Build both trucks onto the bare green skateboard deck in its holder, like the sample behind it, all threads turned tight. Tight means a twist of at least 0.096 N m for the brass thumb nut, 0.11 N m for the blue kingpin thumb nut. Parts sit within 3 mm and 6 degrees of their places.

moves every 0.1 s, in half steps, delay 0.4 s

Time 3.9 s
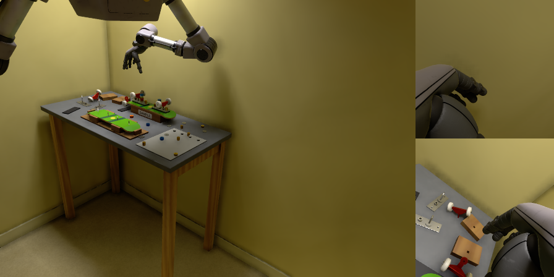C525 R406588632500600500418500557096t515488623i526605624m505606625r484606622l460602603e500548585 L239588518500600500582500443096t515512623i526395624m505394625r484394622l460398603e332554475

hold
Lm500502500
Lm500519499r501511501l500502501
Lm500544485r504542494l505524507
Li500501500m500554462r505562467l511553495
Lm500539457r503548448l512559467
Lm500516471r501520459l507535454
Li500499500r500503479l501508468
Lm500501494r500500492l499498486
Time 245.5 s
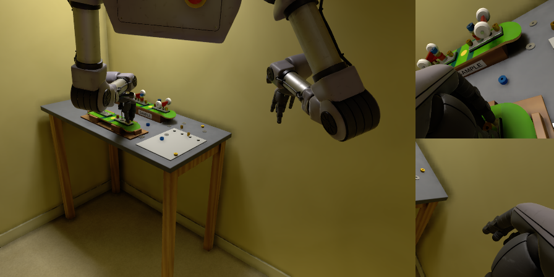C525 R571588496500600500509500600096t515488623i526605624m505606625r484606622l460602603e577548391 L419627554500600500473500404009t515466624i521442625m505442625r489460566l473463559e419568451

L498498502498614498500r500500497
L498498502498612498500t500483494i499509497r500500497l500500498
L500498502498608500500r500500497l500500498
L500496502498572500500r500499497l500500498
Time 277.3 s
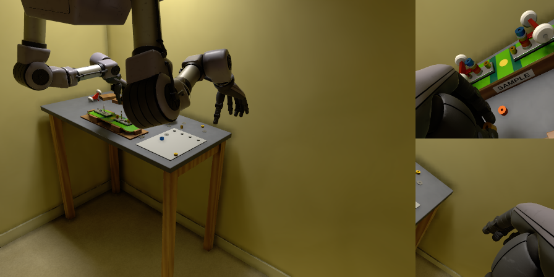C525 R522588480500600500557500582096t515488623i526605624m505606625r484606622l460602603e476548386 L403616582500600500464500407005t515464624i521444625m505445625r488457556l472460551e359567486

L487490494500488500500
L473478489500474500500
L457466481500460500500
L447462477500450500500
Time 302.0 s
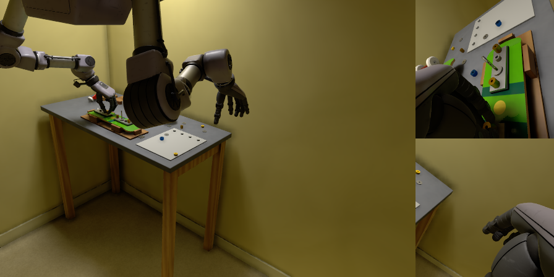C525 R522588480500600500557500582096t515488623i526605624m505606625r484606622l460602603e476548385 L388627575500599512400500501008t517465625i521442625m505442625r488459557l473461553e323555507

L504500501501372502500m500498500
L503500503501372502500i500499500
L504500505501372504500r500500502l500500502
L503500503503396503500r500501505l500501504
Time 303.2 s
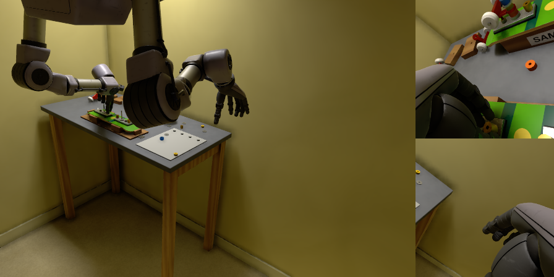C525 R522588480500600500557500582096t515488623i526605624m505606625r484606622l460602603e476548385 L389627575488599498513500401015t515469625i522438625m505439625r489460565l473462559e362565479

L499502498500528500500t501493498i500503499m500502499
L499502496500574500500t502486495i500506498m500504497r500500497l500500497
L496502495500612500500t502485495i500506498m500506497
L497500497500624500500t501485495i499507498m500507497r500500497
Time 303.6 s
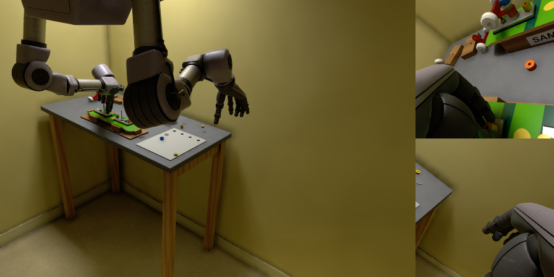C525 R522588480500600500557500582096t515488623i526605624m505606625r484606622l460602603e476548385 L389627575488599498512500401008t515465625i521442626m505442626r489460566l473462559e362565479

L497500499500626500500t500486495i499508497r500500497l500500498
L496500499499626498500l500500498
L496500499499624498500t500485494r500500497l500500498
L496500499499626498500r500499497l500499498
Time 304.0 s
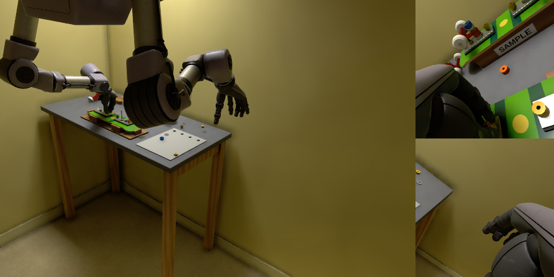C525 R522588480500600500557500582096t515488623i526605624m505606625r484606622l460602603e476548385 L388627575488599505459499409005t516463624i521442625m505443625r489460563l473462557e351563479

L498498501499602498500
L500498500497552497500r500499498l500499498
L503500501497516499500
hold
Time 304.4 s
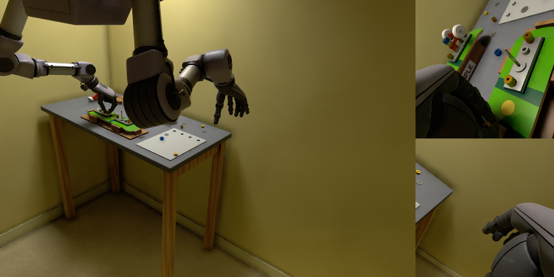C525 R522588480500600500557500582096t515488623i526605624m505606625r484606622l460602603e476548385 L388627575495599513404499474005t516463624i521443625m505443625r489460560l473462554e328557495

Lt499490497i500505498m500504498r500499499l500499498
Lt500495498i500502499m500502499l500500499
Lt500499500i500501500m500501500r500500501l500500501
L503500501500472500500t500500499i500499500m500499500r500501501
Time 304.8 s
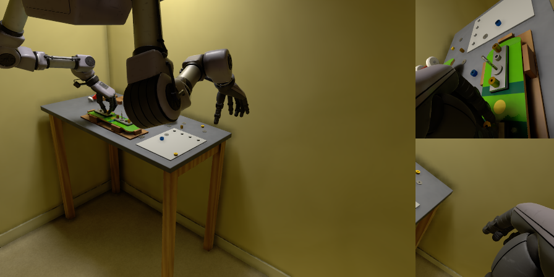C525 R522588480500600500557500582096t515488623i526605624m505606625r484606622l460602603e476548385 L388627575501599513400500508005t516463624i521443625m505443625r488459557l473461552e322554508

L503500501500426500500t499500500
L504500501500390500500t500500499i500499500m500499500
L504500501500376500500t500501500m500498500
L505500502502374499500t501502500i500498500m500497500
L505500502503372501500
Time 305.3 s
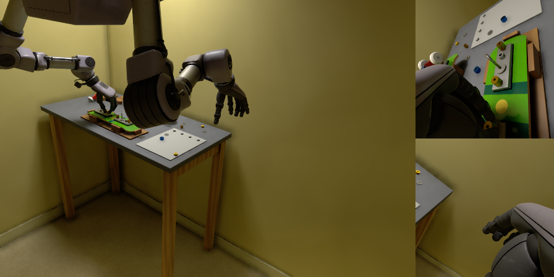C525 R522588480500600500557500582096t515488623i526605624m505606625r484606622l460602603e476548385 L388627575498599512401499486009t516465624i522440625m505442625r488459557l472461553e324556503

L505500502501374502500t500501500
L503500503501374502500
L501498504501398504500
L501498502503446503500r500501503l500501503
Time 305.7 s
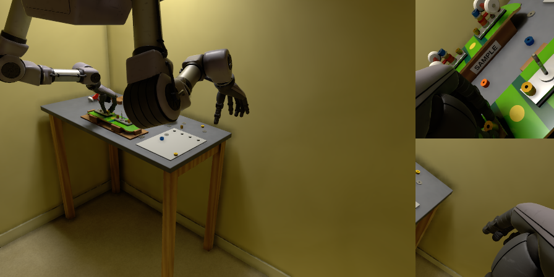C525 R522588480500600500557500582096t515488623i526605624m505606625r484606622l460602603e476548386 L388627575490599505448499415013t516467624i522439626m505439625r488459557l472461553e344562482

Lt499501500r500501505l500501504
L497502499501498502500l500501503
hold
Lr500500502l500501502
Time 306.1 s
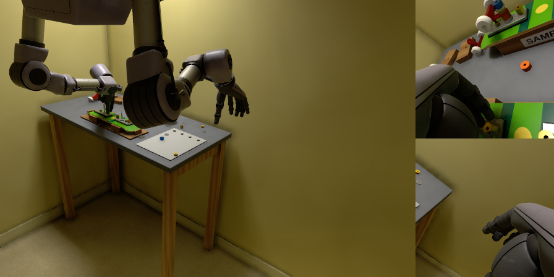C525 R522588480500600500557500582096t515488623i526605624m505606625r484606622l460602603e476548386 L389627576489599498511499401014t516467624i522438626m505439625r488459558l472461553e360565479

Lt500497500i500504500m500503500r500500504l500500503
L500500500498502501500t500495500i499506500m500505500l500500503
Li499506500
L500500500500502500500t500501500i499507499m500505500
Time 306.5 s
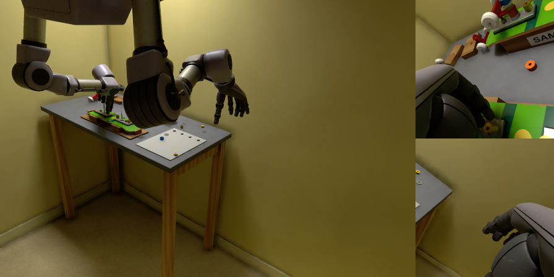C525 R522588480500600500557500582096t515488623i526605624m505606625r484606622l460602603e476548385 L389627576488599499513500401015t515468624i522438626m505439625r489460563l473462557e362565480

L499502498500528500500i500501499m500505500
L499502496500574500500t500496499i500503499m500501500
L496502495500610500500t501488497i500505498m500502498r500500498l500500498
L496500495500624500500t501483495i499508498m500504497r500500497
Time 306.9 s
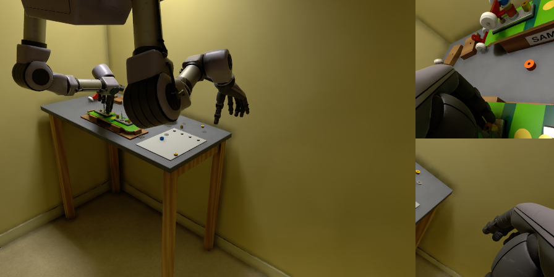C525 R522588480500600500557500582096t515488623i526605624m505606625r484606622l460602603e476548385 L389627575488599498512499401009t515466625i521443626m505443625r489460566l473462560e362565480

L497500497500626500500t501483494i499510496m500506496r500500497l500500497
L495500498499628498500m500506497r500500497
L496500499499628498500i499511496r500500497l500500498
L494500500499628498500t501485495r500500497l500500498
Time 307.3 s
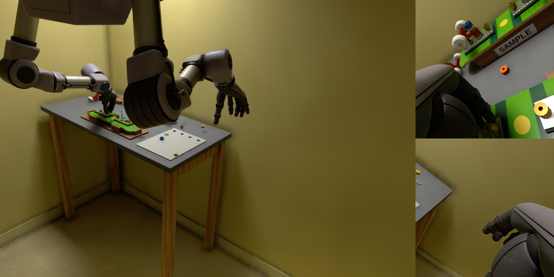C525 R522588480500600500557500582096t515488623i526605624m505606625r484606622l460602603e476548385 L389627575488599504460499408006t515465624i521444626m505445625r489460565l473462559e352563479

L496498501499600498500
L498498501497556497500i499510496r500499497l500500498
L500498500
L500498500r500499498l500499498
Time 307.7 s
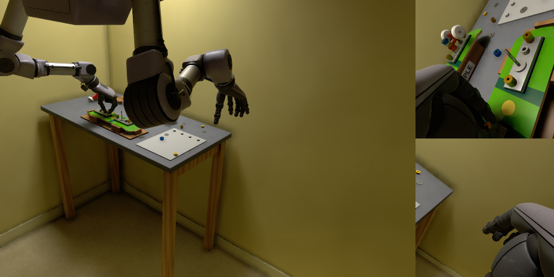C525 R522588480500600500557500582096t515488623i526605624m505606625r484606622l460602603e476548385 L388628575497599513401499483005t515464624i521444626m505445625r489460560l473462555e325556501

L500498500500500500500
Lr500499498l500499498
hold
hold
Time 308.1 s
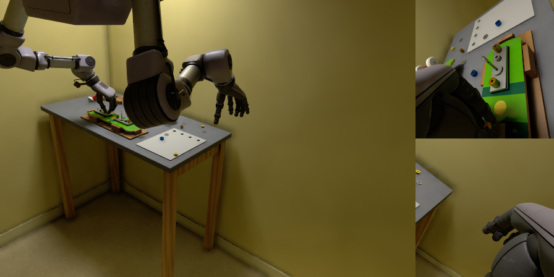C525 R522588480500600500557500582096t515488623i526605624m505606625r484606622l460602603e476548385 L388627575501599512400500508005t515464624i521444626m505445625r488459557l473462553e323554509

Lt501492498i500505499m500503499
L500500500500490500500t501500500i500501500m500501500r500500501l500500501
L503500501500450500500t500501500i500499500m500499500
L503500501501406502500
L504500499500382500500t500500499i500499499m500499499
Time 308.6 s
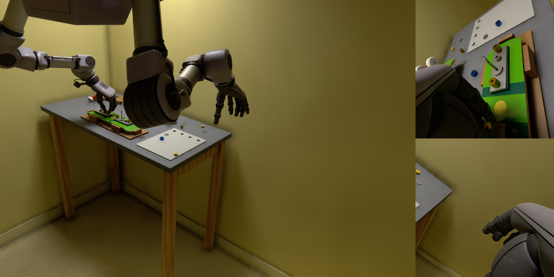C525 R522588480500600500557500582096t515488623i526605624m505606625r484606622l460602603e476548385 L388627575501599512400500508005t515465624i521444626m505445625r488458556l473461551e323554509

L504500501502374499500t500501500m500499500
L503500503503374501500t500504500i500497500m500496500
L503500503501374502500i500496500
L503500503501372502500t500501500i500498500
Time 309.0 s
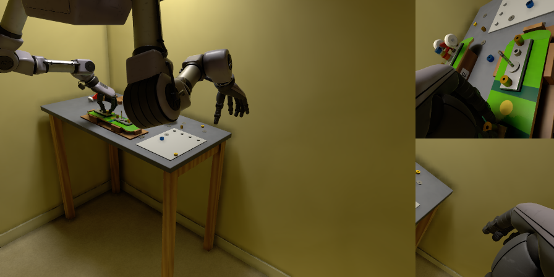C525 R522588480500600500557500582096t515488623i526605624m505606625r484606622l460602603e476548385 L388627575495599511406499465009t515467625i521442626m505443625r488458557l473461552e325556500

L504498505501380504500t500499500i500498500r500502504l500501503
L503498503503422503500m500499500r500502506l500501505
Lr500502506l500501505
L496502499501494502500r500500505l500500504
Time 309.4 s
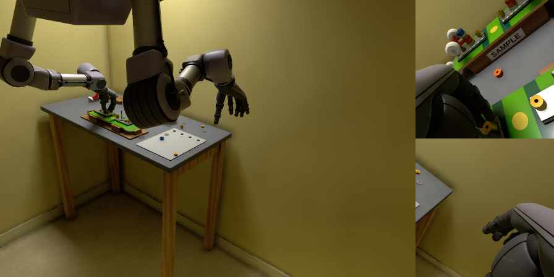C525 R522588480500600500557500582096t515488623i526605624m505606625r484606622l460602603e476548386 L388627575489599501479499402016t515470624i522438625m505439625r488458557l473461552e353564479

Ll500500502
Lt500498500i500503500m500501500r500500502
Lt500495500i499506500m500505500l500500501
Lt500495500i499506500r500500501
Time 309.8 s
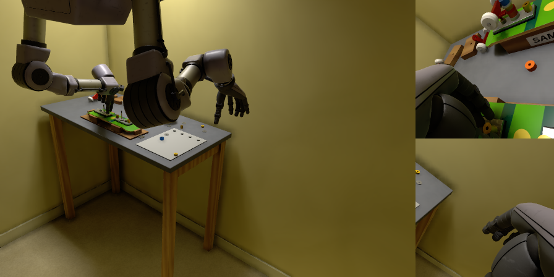C525 R522588480500600500557500582096t515488623i526605624m505606625r484606622l460602603e476548385 L389627575488599498513500401016t515469624i522437626m505438625r489460563l473462558e362565480

L500500500500502500500t500495500i499507500m500505500
L500500500500510500500t500500499m500505500
L499502498498550501500t501494498i500504498m500502499r500500499l500500499
L498502494498596501500t501487496i500506497m500504497r500500497l500500497
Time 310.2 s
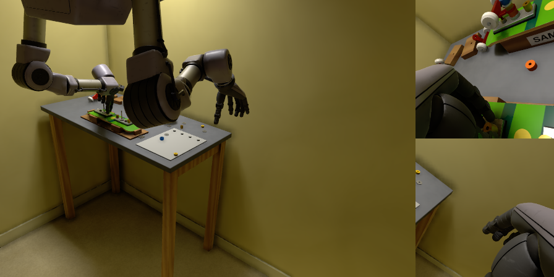C525 R522588480500600500557500582096t515488623i526605624m505606625r484606622l460602603e476548385 L389627576488599498513500401010t515466625i521441626m505441625r489460566l473462559e362565480

L495502493500620500500t502481494i499507496m500505496
L496500495502626499500t501483494m500506497r500500497l500500498
L495500498500628500500t501485495i499509497r500500497l500500498
L496500499499628498500r500500497l500500498
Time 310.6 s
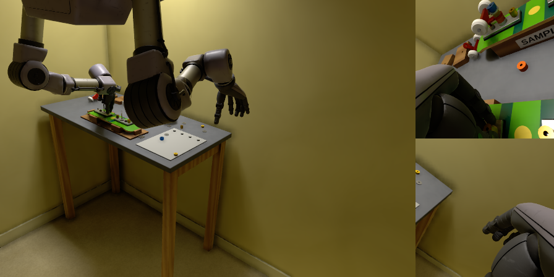C525 R522588480500600500557500582096t515488623i526605624m505606625r484606622l460602603e476548385 L389627575487599501480499402006t515465624i521444626m505443625r489460565l473462558e355564479

L496500499499630498500r500500497l500500498
L496500499499618498500
L498498501499578498500r500499497l500499498
L499498503497532497500
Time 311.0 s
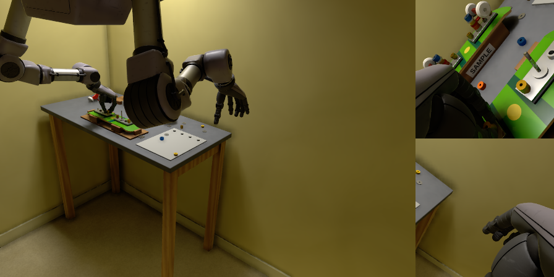C525 R522588480500600500557500582096t515488623i526605624m505606625r484606622l460602603e476548385 L388627575491599510417499444005t515464624i521443626m505443625r489460561l473462556e337560486

hold
Lr500499499l500499498
Lt501489496i499507497m500505498
Lt500496499i500502499m500502499l500501500
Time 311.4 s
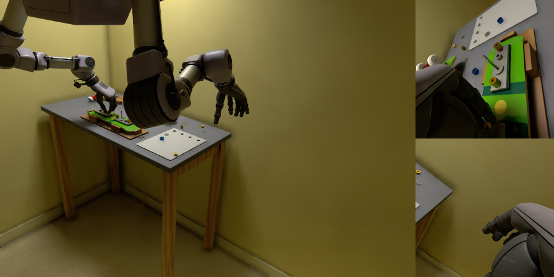C525 R522588480500600500557500582096t515488623i526605624m505606625r484606622l460602603e476548385 L388627575500599514400499507005t515464624i521444626m505443625r488459558l473461553e323555507

L503500501501490502500t500501500i500499500m500499500r500501501l500501501
L503500501501450502500
L504500501500406500500t500501500i500499500m500499500l500500501
L504500499500382500500
L504500501502376499500t500502500i500498500m500497500
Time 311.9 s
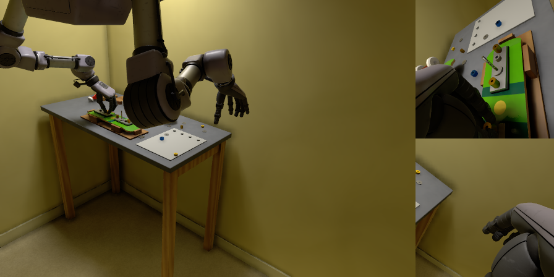C525 R522588480500600500557500582096t515488623i526605624m505606625r484606622l460602603e476548385 L388627575501599512400500508006t515464624i521443626m505443625r488458556l472461552e322554509

L505500502503372501500t500503500i500497500m500497500
L503500503501372502500
L504500505501374502500t500501500i500497500r500500503l500500502
L503500503503380503500i500499500r500501505l500501504
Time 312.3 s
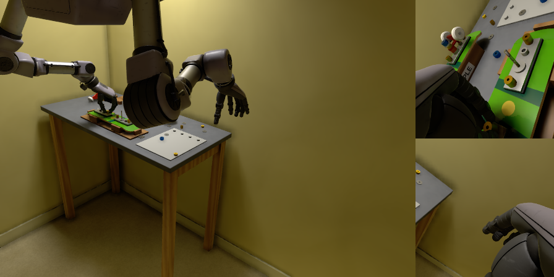C525 R522588480500600500557500582096t515488623i526605624m505606625r484606622l460602603e476548385 L388627575494599510410499456010t515466625i522441626m505441625r488459557l473461553e329558494

L503498501503422503500i500500499r500501506l500501505
Lr500500505
Lm500499500r500500503l500500502
Lr500500502l500500501
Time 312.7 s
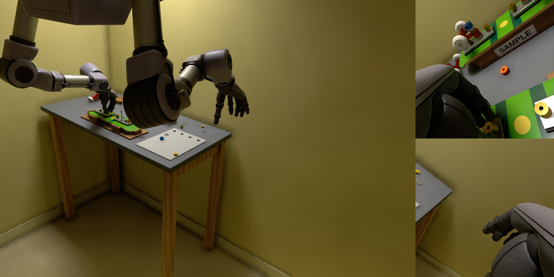C525 R522588480500600500557500582096t515488623i526605624m505606625r484606622l460602603e476548386 L388627576489599500488499401016t515469624i522437626m505439625r488459559l473462554e358565479

hold
hold
L500502500t500496500i500502500m500503500
Lt500494500i500504500m500505500
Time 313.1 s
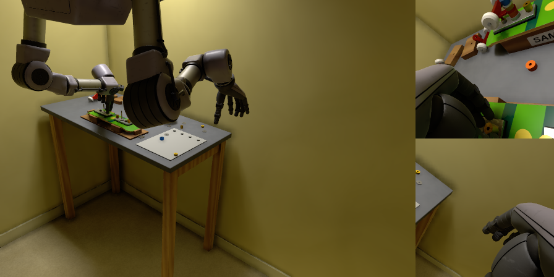C525 R522588480500600500557500582096t515488623i526605624m505606625r484606622l460602603e476548385 L388627576488599498513500401016t515469624i522438625m505438625r489460565l473462559e362565480

Lm500505500
L500500500500510500500t500499500i500504500m500505500
L499502498500552500500i500504500m500505500
L499502496498596501500i500504500m500500499
L496500495500620500500i500505500m500499499
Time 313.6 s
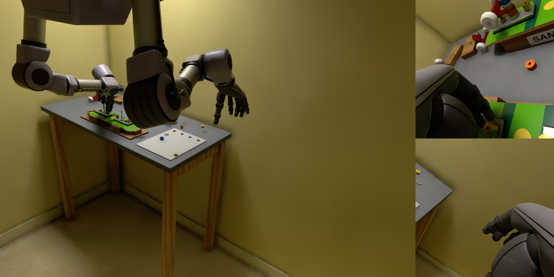C525 R522588480500600500557500582096t515488623i526605624m505606625r484606622l460602603e476548385 L389627576488599498513500401011t515466625i522440625m505440625r489460566l473462559e362565480

L497500497499624498500t500494498i500502499m500503499
L494500496499626498500t501487496i500505498m500507498r500500498l500500498
L495500498499628498500t501482494i499507496m500510496r500500497
L495500498499626498500i499509496r500500497l500500497
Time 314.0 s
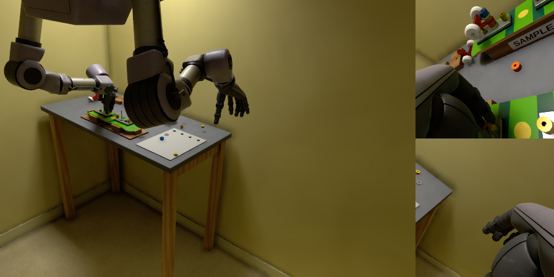C525 R522588480500600500557500582096t515488623i526605624m505606625r484606622l460602603e476548385 L388627575487599503469499405008t515466625i521443626m505443625r489460566l473462559e349563480

L496498499499618498500r500500497
L496498501499580498500r500500497l500500498
Lr500500497l500500498
L500498500
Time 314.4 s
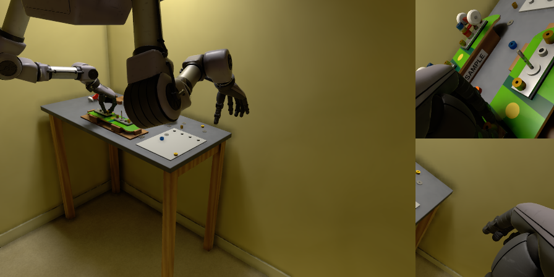C525 R522588480500600500557500582096t515488623i526605624m505606625r484606622l460602603e476548385 L388628575493599511412499453005t515464624i521444625m505444625r489460564l473462558e331559492

Lt501486496i499507498m500507497r500499497l500499498
Lt501490497i500505498m500505498
Lt500496499i500502499m500502499r500500501l500501500
L501500502498492501500t500500499i500500499m500500499r500501502l500501501
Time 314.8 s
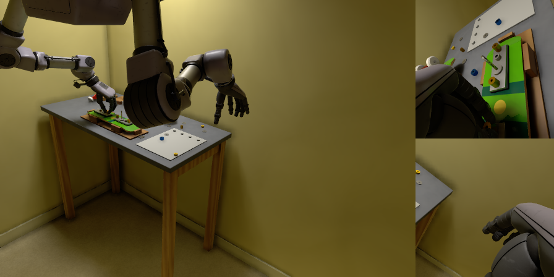C525 R522588480500600500557500582096t515488623i526605624m505606625r484606622l460602603e476548385 L388628575501599513400500508005t515464624i521444625m505445625r489460560l473462554e323554508

L502500499498450501500t500501500i500499500
L502500499500406500500m500499500
L503500497500380500500t500501500i500499500
L504500501502372499500t500502500i500498500m500497500
